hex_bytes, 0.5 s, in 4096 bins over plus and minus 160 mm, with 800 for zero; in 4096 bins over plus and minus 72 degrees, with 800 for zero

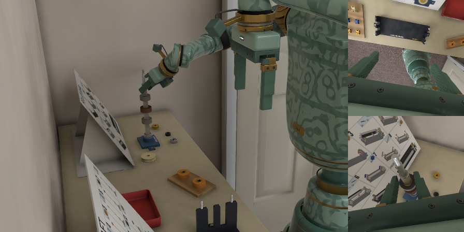R -121 448 1394, -62 65 43, 57 0 82, 32. L 139 252 731, -1 100 0, -24 -1 97, 110. Base. Camera 671, -2 37 93, 100 4 0

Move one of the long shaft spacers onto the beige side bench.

81780181E7FD7FD800EA6800800800800800800000800800800
